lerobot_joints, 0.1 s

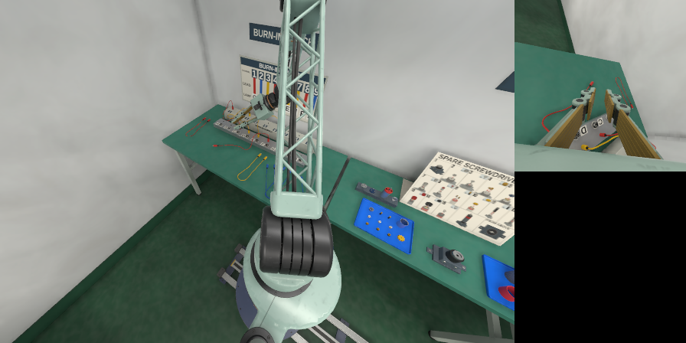R joints 60 52 104 74 56 -17, 650 -538 994, 70 38 -61, 72 -41 57, 26. Torso joints 224. Base. Camera 23 147 1648, 36 -52 -78, -82 -57 0
{"j1.pos": 60.0, "j2.pos": 52.3, "j3.pos": 104.3, "j4.pos": 74.2, "j5.pos": 55.6, "j6.pos": -16.8, "grip.pos": 15, "t1.pos": 223.9, "forward.pos": 0.0, "left.pos": 0.0, "turn_left.pos": 0.0}

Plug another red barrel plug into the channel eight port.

{"j1.pos": 59.1, "j2.pos": 53.8, "j3.pos": 103.5, "j4.pos": 75.7, "j5.pos": 57.6, "j6.pos": -8.7, "grip.pos": 15, "t1.pos": 224.0, "forward.pos": 0.0, "left.pos": -0.1, "turn_left.pos": 0.0}
